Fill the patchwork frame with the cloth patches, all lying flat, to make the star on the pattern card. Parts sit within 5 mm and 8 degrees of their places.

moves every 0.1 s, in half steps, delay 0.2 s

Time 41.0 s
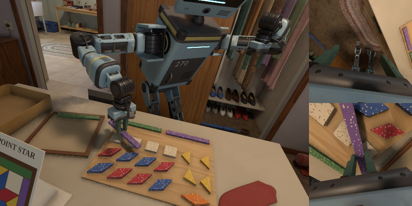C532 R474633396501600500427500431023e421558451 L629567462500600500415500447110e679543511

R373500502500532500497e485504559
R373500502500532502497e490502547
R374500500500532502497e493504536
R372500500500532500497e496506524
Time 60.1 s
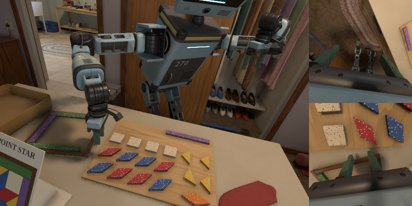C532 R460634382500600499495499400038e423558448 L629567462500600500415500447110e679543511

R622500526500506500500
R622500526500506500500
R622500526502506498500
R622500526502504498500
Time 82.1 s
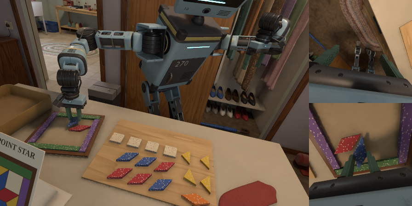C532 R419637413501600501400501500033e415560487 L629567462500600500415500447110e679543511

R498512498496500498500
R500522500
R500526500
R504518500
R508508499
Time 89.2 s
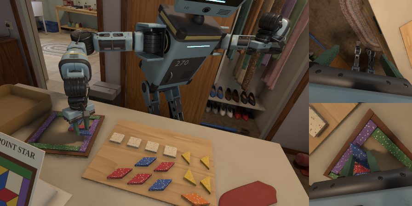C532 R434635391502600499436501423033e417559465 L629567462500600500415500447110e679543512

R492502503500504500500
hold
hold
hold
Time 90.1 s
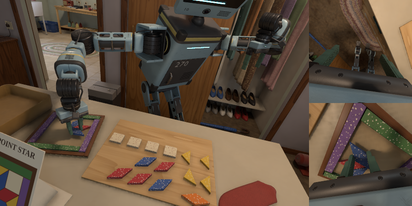C532 R427639394502600500429501429033e416559467 L629567462500600500415500447110e679544511

R500508506
R500502504
hold
hold
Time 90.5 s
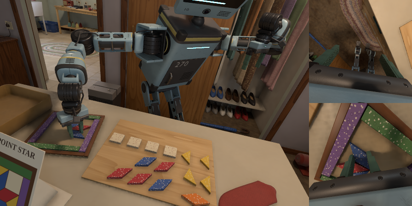C532 R427643394501600500429501429033e417559465 L629567462500600500415500447110e679544511

R500500500500500500510
R500500500500500500509
hold
hold
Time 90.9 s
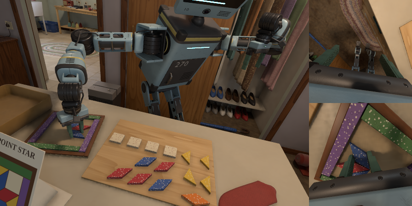C532 R427643394501600500429501429042e417559466 L629567462500600500415500447110e679544511

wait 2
R500484500
R504468498500498500509e497502512
R519466485500492500500
R539474469500484500500
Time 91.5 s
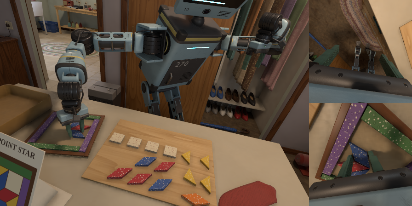C532 R427640394501600500429501429042e417558466 L629567462500600500415500447110e679544511

R558480452500474500500
R573480441500468500500e517500437
R583488434502464500500e526500422
R587496433500462498500
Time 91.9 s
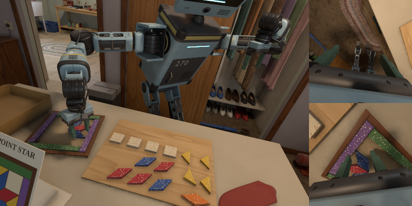C532 R437635387501600500440500420051e418558461 L629567462500600500415500447110e679543511

R590500431500462498500
R590500429500462500500
R590500431500460500500
R587500433500460500500
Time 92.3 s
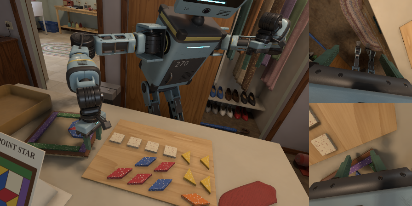C532 R455634373501600501465501406051e425557444 L629567462500600500415500447110e679543511

R583504434500464500500
R577508438500466500500e570494427
R566514447500470500500e565494441
R553514458500476500500
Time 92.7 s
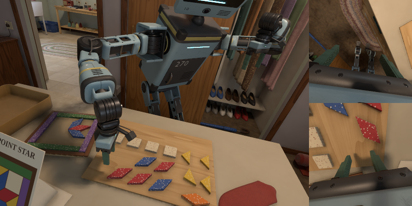C532 R474634359501600502492502400051e438556426 L629567462500600500415500447110e679543511

R534516475500486500500
R519510483498492500500
R508506495
R502502498
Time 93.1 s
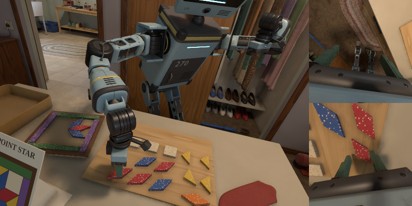C532 R484637351500600502508502400051e450556415 L629567462500600500415500447110e679543511

hold
hold
R498516500498500498500
R498528500498500498497
R498526500
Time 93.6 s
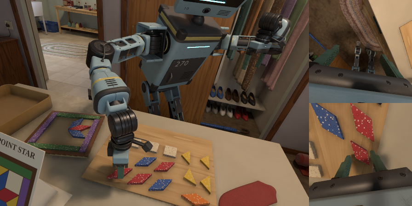C532 R484638350500600501509501400051e451557414 L629567462500600500415500447110e679543511

R500512498500500500497
hold
hold
R500500500500500500497
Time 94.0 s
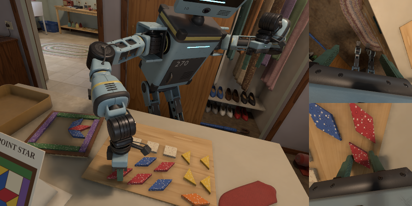C532 R484642350501600501509500400045e452558414 L629567462500600500415500447110e679543511

hold
R500500500500500500497
hold
R500500500500500500497
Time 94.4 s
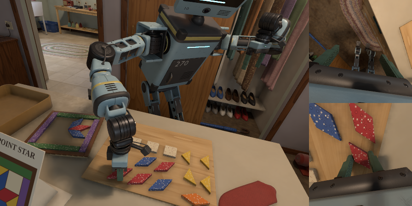C532 R484642350501600501509500400042e452558414 L629567462500600500415500447110e679543511

hold
hold
hold
R500484500500500500497
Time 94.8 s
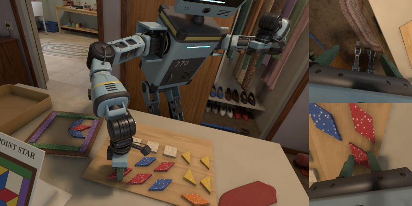C532 R484642350501600501509500400037e452558414 L629567462500600500415500447110e679543511

R498466502500502500496
R483464511498512500509
R464474521498526500497
R441478534500542500500
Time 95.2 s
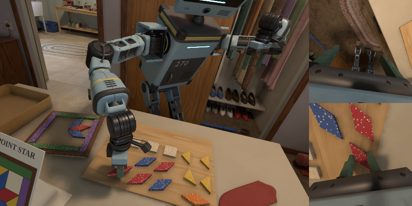C532 R484638350501600500507500400035e451557415 L629567462500600500415500447110e679543511

R427478542500552498500
R418488548500558500509
R416496550500562500500
R414500550500564500500
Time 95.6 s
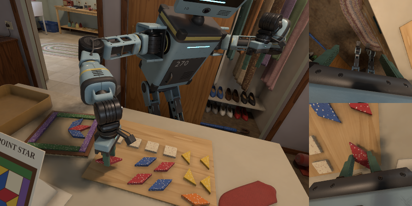C532 R470633358502600499475500403036e440556424 L629567462500600500415500447110e679543511

R412500551500564500500
R412500551500564500500
R414500552500564500500e461510569 Le500500502
R416500550500562500500
